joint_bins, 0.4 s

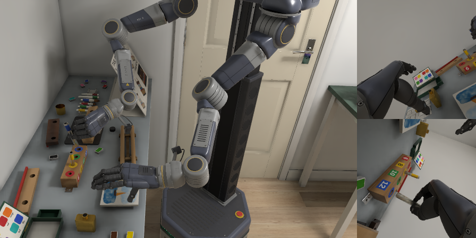R joints 32 63 -127 74 -25 -62 51, 624 -206 115, 66 -66 -36, 71 70 3, 2, tips 16 35 124, 16 59 125, 7 45 63, -10 43 56, -22 42 51. L joints -13 50 72 44 33 -71 -104, 691 147 151, 48 -43 -76, -57 51 -65, 96, tips 15 12 123, 21 -106 124, 4 -106 125, -13 -107 122, -28 -104 102. Torso joints 694. Base. Camera 1025 670 788, -62 -56 -54, -70 71 7

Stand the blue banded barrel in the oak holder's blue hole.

123 119 127 115 122 130 132 0 128 128 128 128 128 128 128 128 128 128 128 128 128 128 128 128 128 128 128 128 128 128 255 128 128 128 128 128 128 128 128 128 128 128 128 128 128 128 128 128 128 128
